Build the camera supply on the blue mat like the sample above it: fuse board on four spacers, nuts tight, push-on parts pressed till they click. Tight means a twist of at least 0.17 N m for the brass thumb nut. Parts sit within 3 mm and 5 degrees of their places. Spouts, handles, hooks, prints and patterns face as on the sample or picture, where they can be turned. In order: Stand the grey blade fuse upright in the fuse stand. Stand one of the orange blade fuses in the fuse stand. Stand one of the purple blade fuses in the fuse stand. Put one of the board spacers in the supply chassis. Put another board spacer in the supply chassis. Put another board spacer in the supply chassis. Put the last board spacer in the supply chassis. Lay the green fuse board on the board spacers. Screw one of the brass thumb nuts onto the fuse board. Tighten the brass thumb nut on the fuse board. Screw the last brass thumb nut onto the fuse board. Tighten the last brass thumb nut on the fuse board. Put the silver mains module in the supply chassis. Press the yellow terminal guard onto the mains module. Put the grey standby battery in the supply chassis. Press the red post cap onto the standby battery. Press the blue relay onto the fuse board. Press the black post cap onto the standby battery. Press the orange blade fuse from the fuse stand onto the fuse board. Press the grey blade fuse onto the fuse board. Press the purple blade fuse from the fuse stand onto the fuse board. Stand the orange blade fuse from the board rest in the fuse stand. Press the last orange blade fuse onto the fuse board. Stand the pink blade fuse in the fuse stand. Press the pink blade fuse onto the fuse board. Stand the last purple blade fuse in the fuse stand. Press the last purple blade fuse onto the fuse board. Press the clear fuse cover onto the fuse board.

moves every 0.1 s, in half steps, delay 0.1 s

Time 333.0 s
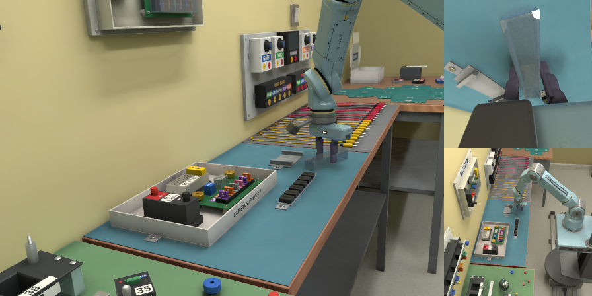C516 R560586510500600501562501422032e573468466

hold
R500488500500498500497
R497476497
R483460485500496500500
R466450471500492500500
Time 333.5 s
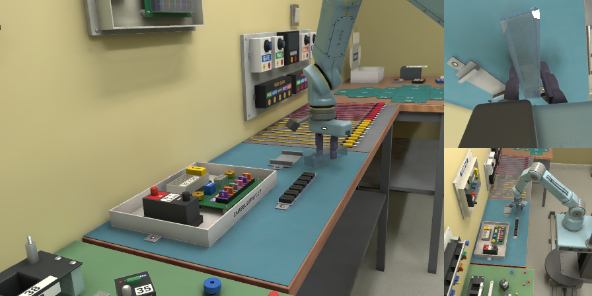C516 R560583509500600501563501423031e574466464

R446456455500490500500
R433468444499488498500
R425482436499486498500
R424488432500486500500
R424494434500486500500
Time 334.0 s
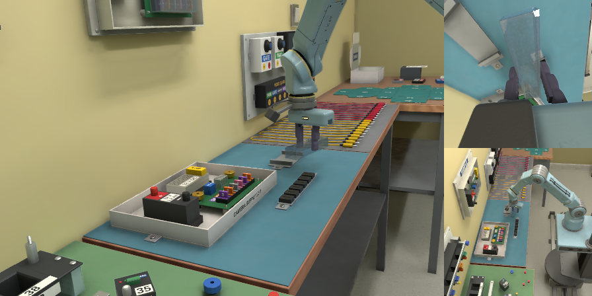C516 R543574495501600501572500430031e571461450

R424498434500486500500
R424498432500486500500
R424498432500488500500
R422500433500486500500
R424500434498486501500
